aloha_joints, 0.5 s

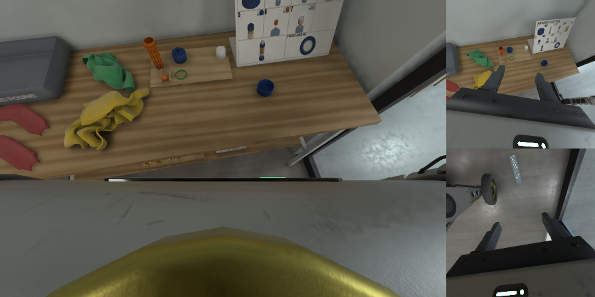R joints 31 51 -125 78 -141 25 -121, 82 -372 580, -21 -6 -98, 28 -96 0, 85. L joints 140 66 -69 123 112 -99 50, 311 218 1378, 69 -20 -70, -29 -96 0, 64. Torso joints 483. Base. Head 0 69. Camera 96 0 1330, 36 0 -93, 0 -100 0
[2.435, 1.147, -1.207, 2.153, 1.956, -1.735, 0.881, 0.58, 0.544, 0.887, -2.177, 1.366, -2.469, 0.438, -2.112, 0.77, 0.483, 0.000, 0.000, 0.000, 0.001, 1.200]

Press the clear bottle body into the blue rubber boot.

[2.431, 1.147, -1.206, 2.154, 1.957, -1.728, 0.876, 0.58, 0.538, 0.886, -2.173, 1.364, -2.476, 0.438, -2.107, 0.77, 0.483, -0.007, 0.000, 0.065, 0.001, 1.200]
